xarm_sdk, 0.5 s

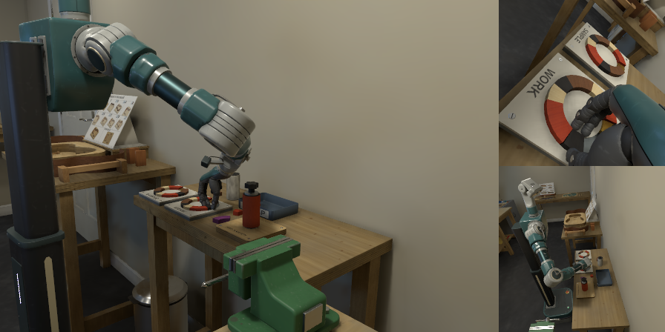R 390 -134 30, -1 3 -100, 7 100 3, 21, tips 15 28 124, 24 64 126, 6 65 125, -10 42 56, -22 42 51. Camera -436 -1062 432, 72 66 -22, 68 -74 1
arm.set_servo_cartesian([389.8, -134.1, 30.5, 178.1, -0.9, 176.2])
arm.set_gripper_position(190)
arm.move_thumb(14.8, 28.1, 124.4)
arm.move_index(24.0, 64.2, 125.6)
arm.move_middle(6.2, 65.0, 125.3)
arm.move_ring(-9.7, 42.1, 56.0)
arm.move_little(-22.1, 42.3, 50.8)

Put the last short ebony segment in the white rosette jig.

arm.set_servo_cartesian([390.0, -134.4, 29.7, 178.1, -0.9, 176.2])
arm.set_gripper_position(257)
arm.move_thumb(14.8, 24.1, 124.1)
arm.move_index(24.0, 67.3, 125.6)
arm.move_middle(6.2, 67.6, 125.4)
arm.move_ring(-9.4, 41.9, 56.3)
arm.move_little(-21.7, 42.3, 50.7)
